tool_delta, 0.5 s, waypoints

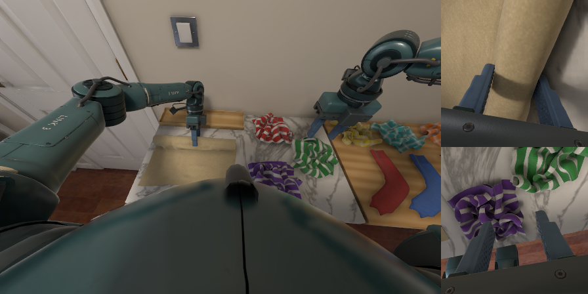R 293 324 278, 0 100 -1, 99 0 -10, 49. L -105 506 395, -3 87 -48, 7 48 87, 47. Base. Head 6 54. Camera 1376, 0 81 58, 100 0 0

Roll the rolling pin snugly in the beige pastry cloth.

R500500500 L500495502480500500495 B500500500 E500500
